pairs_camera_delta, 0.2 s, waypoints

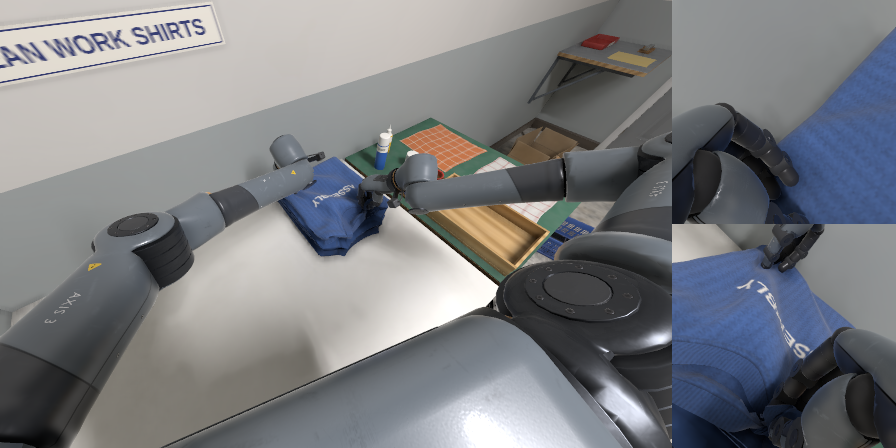R 101 -58 712, -4 58 81, -74 -56 37, 0, tips 16 44 121, 25 59 125, 6 59 125, -13 52 121. L -148 -129 769, 2 64 77, 46 67 -58, 23, tips 17 -27 124, 25 -67 125, 6 -66 125, -14 -67 121. Base. Head -20 53. Camera 624, 0 -61 -80

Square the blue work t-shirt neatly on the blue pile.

R: position x=+0 y=+0 z=+0 rotation rx=-0.2 ry=+0.4 rz=+0.2 thumb thumb_x=+5 thumb_y=+26 thumb_z=-14 index index_x=-2 index_y=-21 index_z=-9 middle middle_x=+0 middle_y=-11 middle_z=-5 ring ring_x=+0 ring_y=+0 ring_z=-1 | L: position x=-26 y=-7 z=+10 rotation rx=+0.8 ry=-0.5 rz=+0.2 grip=-1 thumb thumb_x=-1 thumb_y=+0 thumb_z=+0 index index_x=+0 index_y=-1 index_z=-1 middle middle_x=+0 middle_y=-1 middle_z=+0 ring ring_x=+0 ring_y=+0 ring_z=+0 | base forward=+0 left=+0 turn_left=-0.1 | head pan=+0.1 tilt=+0.1
